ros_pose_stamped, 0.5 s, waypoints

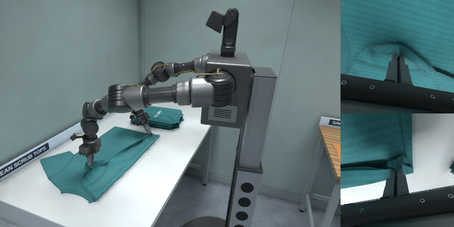R 491 -261 843, -51 9 -85, -17 -99 0, 3. L 660 199 870, 8 -1 -100, -16 -99 0, 3. Base. Camera 70 1166 1598, 18 -91 -39, -98 -21 3
right_pose: {position: {x: 0.4906, y: -0.2610, z: 0.8434}, orientation: {x: -0.959, y: 0.083, z: 0.269, w: 0.022}}
right_gripper: {position: 0.0030}
left_pose: {position: {x: 0.6598, y: 0.1990, z: 0.8703}, orientation: {x: 0.996, y: -0.081, z: 0.038, w: 0.002}}
left_gripper: {position: 0.0034}
base: {forward: 0.0000, left: 0.0000, turn_left: 0.000}

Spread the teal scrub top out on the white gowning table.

right_pose: {position: {x: 0.4906, y: -0.2599, z: 0.8424}, orientation: {x: -0.959, y: 0.083, z: 0.269, w: 0.021}}
right_gripper: {position: 0.0018}
left_pose: {position: {x: 0.6603, y: 0.1987, z: 0.8687}, orientation: {x: 0.996, y: -0.081, z: 0.040, w: 0.004}}
left_gripper: {position: 0.0036}
